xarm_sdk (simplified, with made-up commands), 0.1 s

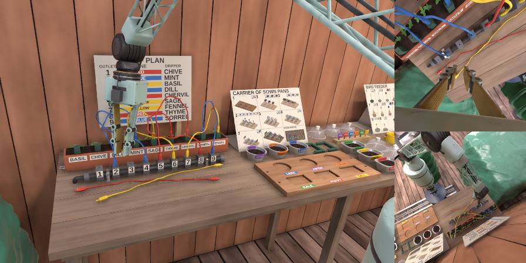R 494 -759 152, 12 13 -99, -74 67 0, 24. Base. Camera 593 164 602, -35 -85 -38, -93 36 6
arm.set_servo_cartesian([493.5, -759.2, 152.1, -179.8, 9.9, -131.8])
arm.set_gripper_position(114)
base.move(0.0, 0.0, 0.0)

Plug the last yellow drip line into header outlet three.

arm.set_servo_cartesian([493.8, -752.7, 138.8, -178.6, 20.0, -136.1])
base.move(0.1, -0.1, 0.0)
